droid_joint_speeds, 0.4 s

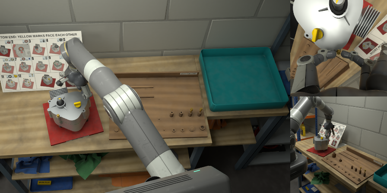R joints -28 57 -9 57 -14 78 -27, 720 289 166, 0 0 -100, 91 42 0, 12, tips 0 -19 158, 30 124 157, 0 17 160, -30 122 160. Torso joints 865. Base. Camera -160 240 1441, 52 -15 -84, -21 -98 4

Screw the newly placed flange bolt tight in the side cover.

[0.19, -0.02, 0.41, 0.01, -0.37, -0.02, -1.78, 0.92, 0.000, 0.000, 0.000, 0.000, 0.000, 0.000, 0.000, 0.000, 0.000, 0.000, 0.000, 0.000, 0.000, 0.000, 0.000, 0.000]
